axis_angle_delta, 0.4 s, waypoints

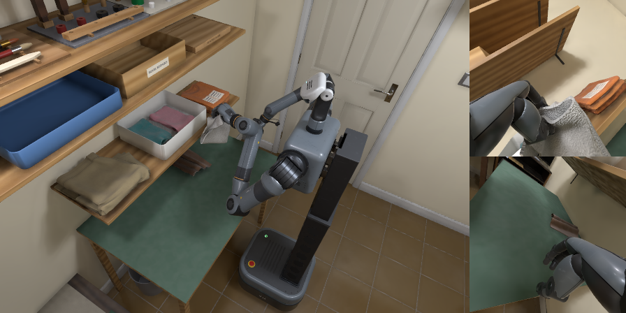R 428 -364 95, 1 0 -100, 59 81 0, 36, tips 17 20 124, 26 73 124, 6 73 125, -15 73 121. L 504 -10 484, 65 -22 -73, -68 24 -69, 5, tips 10 -27 122, 23 -47 124, 6 -50 126, -13 -50 122. Base. Camera -58 998 1365, 29 -64 -71, -88 -47 7

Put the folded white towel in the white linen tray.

right position: 0.0 0.0 0.0; gripper: 3.6; thumb: 0.0 -0.1 0.0; index: 0.0 0.1 0.0; middle: 0.0 0.1 0.0; ring: -0.1 0.0 0.0
left position: 5.4 1.1 11.2; rotation: -0.14 -0.61 0.78 22.1; gripper: 0.0; thumb: 1.0 -3.3 -1.2; index: -0.1 1.7 -0.9; middle: 0.0 1.3 -0.7; ring: 0.1 0.2 -0.1
base: 0.0 0.0 0.0
